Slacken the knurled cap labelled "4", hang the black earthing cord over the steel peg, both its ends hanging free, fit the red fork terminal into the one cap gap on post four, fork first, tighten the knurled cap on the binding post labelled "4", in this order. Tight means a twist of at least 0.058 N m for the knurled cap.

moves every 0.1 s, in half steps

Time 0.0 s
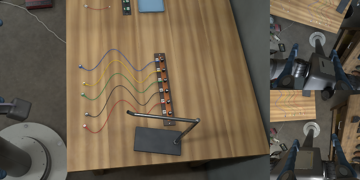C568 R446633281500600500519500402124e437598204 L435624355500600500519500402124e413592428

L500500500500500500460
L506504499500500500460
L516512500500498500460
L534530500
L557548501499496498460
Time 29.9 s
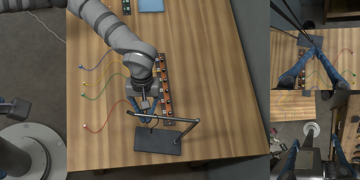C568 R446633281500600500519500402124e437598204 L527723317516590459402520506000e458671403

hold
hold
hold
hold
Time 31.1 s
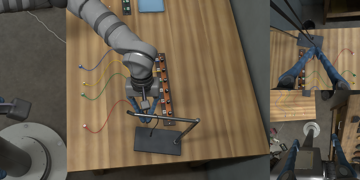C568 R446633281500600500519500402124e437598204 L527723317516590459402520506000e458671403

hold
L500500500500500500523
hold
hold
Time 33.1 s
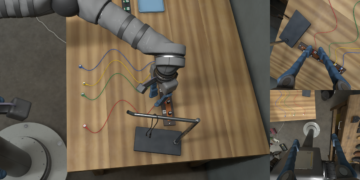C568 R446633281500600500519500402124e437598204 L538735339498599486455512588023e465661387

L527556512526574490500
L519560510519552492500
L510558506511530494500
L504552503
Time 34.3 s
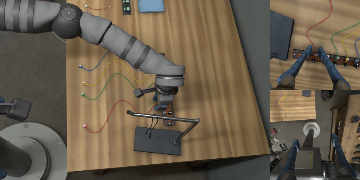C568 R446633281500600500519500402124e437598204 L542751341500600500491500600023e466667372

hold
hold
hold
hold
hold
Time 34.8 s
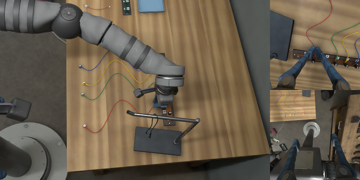C568 R446633281500600500519500402124e437598204 L541751341500600500491500600000e466667372

hold
hold
hold
hold
L496500500
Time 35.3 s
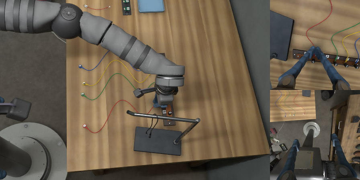C568 R446633281500600500519500402124e437598204 L541751341500600500491500600000e466667372

L488500500
L481500499
L479498500
L481494508
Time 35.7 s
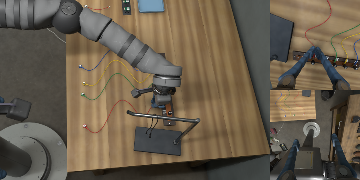C568 R446633281500600500519500402124e437598204 L539751341500600501491500600000e466667377

L483488519
L486486533
L491486542
L494494544
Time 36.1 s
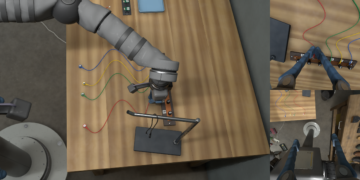C568 R446633281500600500519500402124e437598204 L537749346500600500491500600000e465665385

L498504538
L497512529
L499512523
L499508514
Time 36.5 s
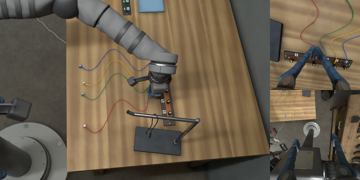C568 R446633281500600500519500402124e437598204 L536750351500600500491500600000e464665389

hold
hold
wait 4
L505500502
L510500501
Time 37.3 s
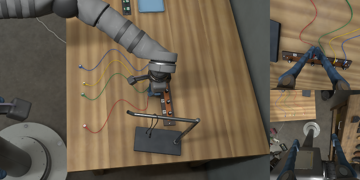C568 R446633281500600500519500402124e437598204 L536751352500600500491500600000e464666389

L513500502
L513500502
L513500502
L510500501
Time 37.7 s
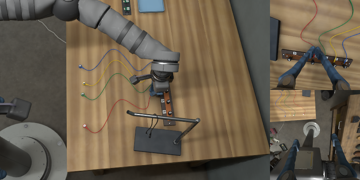C568 R446633281500600500519500402124e437598204 L538751353500600500491500600000e465666386

L507500501
hold
hold
hold
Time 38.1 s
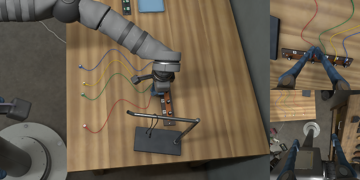C568 R446633281500600500519500402124e437598204 L539751353500600500491500600000e465666385

L504502500
hold
L507504501
L507502501
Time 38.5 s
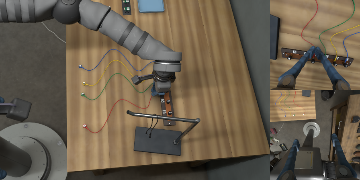C568 R446633281500600500519500402124e437598204 L540751353500600500491500600000e465666384

hold
hold
hold
L503500501500500500507
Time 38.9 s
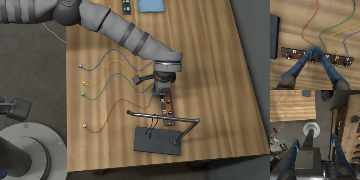C568 R446633281500600500519500402124e437598204 L540751353500600500491500600000e465666383

hold
hold
hold
hold
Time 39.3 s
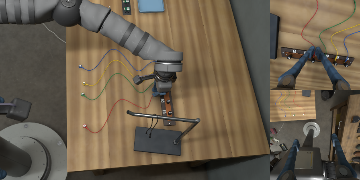C568 R446633281500600500519500402124e437598204 L541751353500600500491500600003e465666382

hold
hold
hold
L500500500500500500520
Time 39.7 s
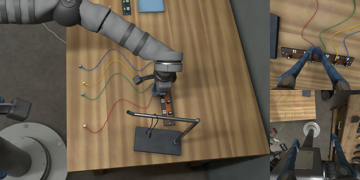C568 R446633281500600500519500402124e437598204 L541751353500600500491500600003e465666382

hold
hold
hold
hold
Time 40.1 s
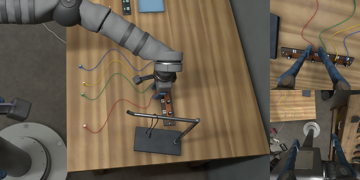C568 R446633281500600500519500402124e437598204 L541751353500600500491500600023e465666382

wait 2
L500492500
L500482500
L500472500
L500468500
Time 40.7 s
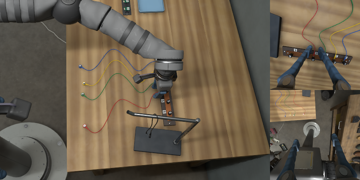C568 R446633281500600500519500402124e437598204 L541748353500600500491500600023e465665383

L500474500500484500500
L501482502500464500500
L503486501499432498500
L504484500499402498500
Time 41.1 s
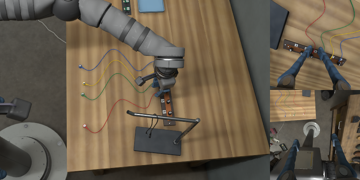C568 R446633281500600500519500402124e437598204 L541745353500600500473500596023e465663385

L509484500499382498500
L515486499499374498500
L521492500498372496500
L523496501498370496500
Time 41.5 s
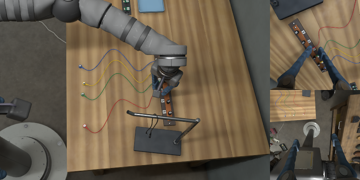C568 R446633281500600500519500402124e437598204 L544742353502600500412502547023e466663384

L524498503496370497500
L525500500496370497500
L524502503496370497500
L523504501496370497500
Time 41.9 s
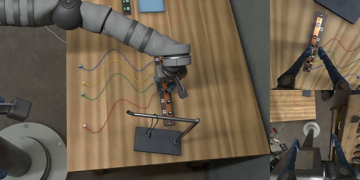C568 R446633281500600500519500402124e437598204 L548742353504600500404503473023e466664378

L520508503495370498500
L516510500494370497500
L510514501494370497500
L504516500494372497500
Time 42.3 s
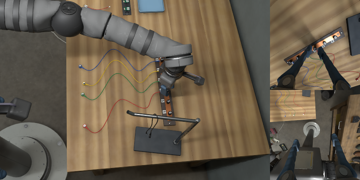C568 R446633281500600500519500402124e437598204 L550744353506600500450502413023e467666373

L503518501495386498500
L500518500495408498500
L500514500495440498500
L500512500497468499500
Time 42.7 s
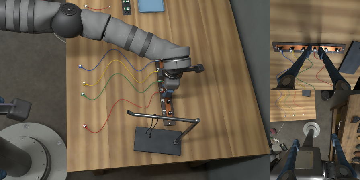C568 R446633281500600500519500402124e437598204 L550747353507600500498500400023e466668374

hold
hold
L500502500
hold
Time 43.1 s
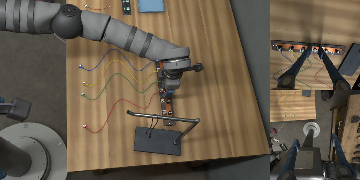C568 R446633281500600500519500402124e437598204 L550748353507600500501499400023e466669373

hold
hold
L500500500500500500485
hold
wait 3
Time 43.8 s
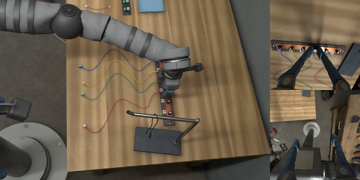C568 R446633281500600500519500402124e437598204 L550748353507600500501499400013e466669373

hold
L500500500502514499500
L500498500504552498495
L500498500506592499500
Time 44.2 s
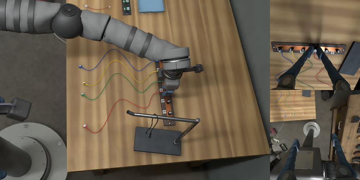C568 R446633281500600500519500402124e437598204 L550748353507600500492500400012e466669374

L500498500509620500504
L500498500511630499500
L500500500511632499500
L500500500509632500500
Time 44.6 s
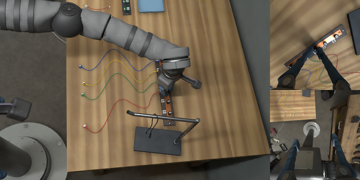C568 R446633281500600500519500402124e437598204 L550748353507600500428505431012e466668374

L500500500509634500500
L500500500509634500500
L500500500510634497500
L500500500510632497500
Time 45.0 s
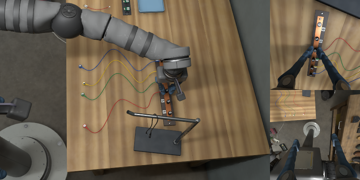C568 R446633281500600500519500402124e437598204 L550748353507600499400507503012e466667373

L500500500510632497500
L499500498509634500500
L499500498509634500500
L499498498509634500500
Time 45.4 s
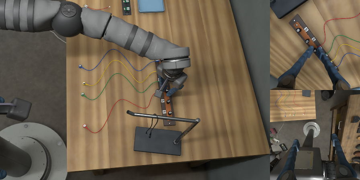C568 R446633281500600500519500402124e437598204 L551748353507600499425506565012e466666373

L499500498509632500500
L500500500511632499500
L498500501511634499500
L498500501509634500500
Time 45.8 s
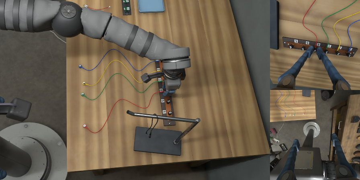C568 R446633281500600500519500402124e437598204 L551748353507600500493501600012e467666373

L498498501509634500500
L498500501509632500500
L500500500509632500500
L500500500509632500500
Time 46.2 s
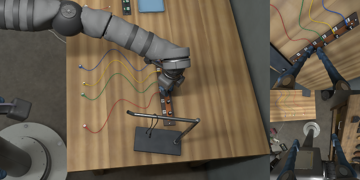C568 R446633281500600500519500402124e437598204 L551748353507600499573496569012e467665373

L500500500509634500500
L500500500510634497500
L500500500510634497500
L500498500510634497500
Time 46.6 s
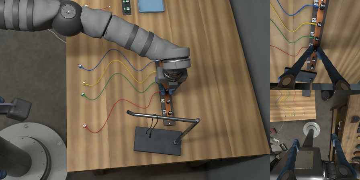C568 R446633281500600500519500402124e437598204 L550748353507600500600493497012e467665373

L500498500509632500500
L500498500509632500500
L500498500509632500500
L500498500509620500500
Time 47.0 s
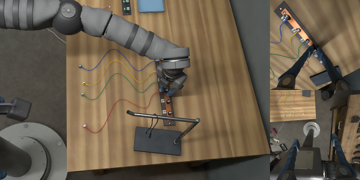C568 R446633281500600500519500402124e437598204 L550748353507600499568495427012e467664374

L500498500506582499500
hold
hold
hold
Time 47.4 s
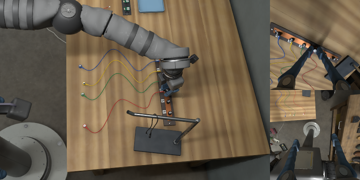C568 R446633281500600500519500402124e437598204 L550748353507600499538497408012e467664374

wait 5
L500496500500500500510
L500496500500500500508
hold
hold
hold
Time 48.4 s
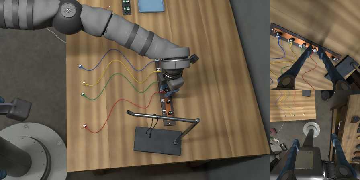C568 R446633281500600500519500402124e437598204 L550747353507600499538497408020e467664374

hold
L500502500498488501500
L500502500496450502500
L500502500494410501500
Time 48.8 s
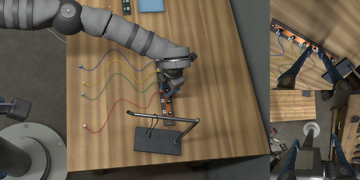C568 R446633281500600500519500402124e437598204 L551747353507600499552496415020e467664373

L500502500494382501500
L498500501491374500500
L500500500491370500500
L500500500491370500500e497510504
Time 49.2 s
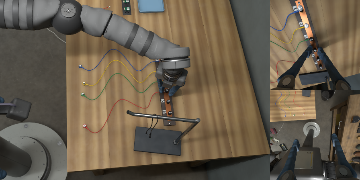C568 R446633281500600500519500402124e437598204 L550747353507600500596493472020e467664374

L500500500491370500500
L500500500491370500500
L501500502491370500500
L500500500491370500500
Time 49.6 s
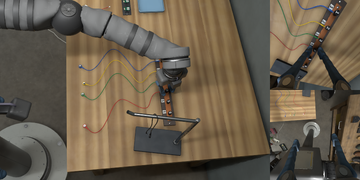C568 R446633281500600500519500402124e437598204 L551747354507600500592494538020e467665374

L499500498491370500500
L500500500491370500500
L500500500491370500500
L500500500491370500500
